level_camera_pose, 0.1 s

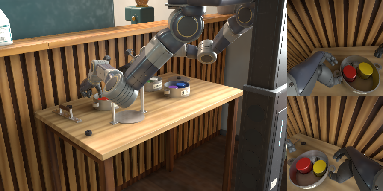R -147 494 1528, -33 89 -33, -71 0 71, 44, tips 15 17 124, 24 76 125, 6 76 125, -10 40 66, -21 39 60. L -250 493 1380, 19 88 43, 91 1 -42, 44, tips 15 -17 124, 24 -76 125, 6 -76 125, -10 -40 66, -21 -39 60. Base. Camera 579, -1 34 94, 100 2 0
R463624632467589467429500571044t500500500i500500500m500500500r500500500l500500500 L437623595519588543591501458044t500500500i500500500m500500500r500500500l500500500 B500500500

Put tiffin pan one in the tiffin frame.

L437624595519588543591500458044i500501500m500501500
